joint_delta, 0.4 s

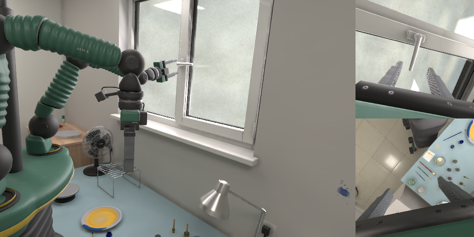R joints -4 1 -2 104 0 75 2, 411 -184 621, 0 0 -100, 0 100 0, 110. L joints 9 19 -21 91 -162 35 82, 657 536 895, 77 58 26, -23 -12 96, 60. Torso joints 868. Base. Camera 414 -809 868, 20 96 -20, 98 -19 6

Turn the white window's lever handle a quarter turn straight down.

R501500499500500500499500 L737515792461490500385500 B500500500
